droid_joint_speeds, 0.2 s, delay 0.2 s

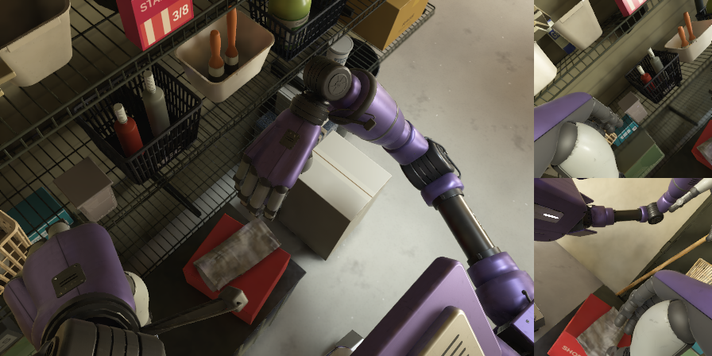R joints 100 22 -42 85 113 -98 -38, 725 -75 965, -7 20 -98, -31 93 21, 40, tips 26 48 218, 37 115 219, 7 115 219, -22 116 212, -48 119 191. L joints 155 41 -71 90 97 -115 51, 642 329 1288, 0 0 -100, -100 0 0, 168, tips 26 19 216, 37 -182 218, 7 -183 219, -22 -184 213, -49 -181 180. Torso joints 132. Camera 409 283 1994, 33 -33 -88, -60 -79 7

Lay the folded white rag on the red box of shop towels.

done
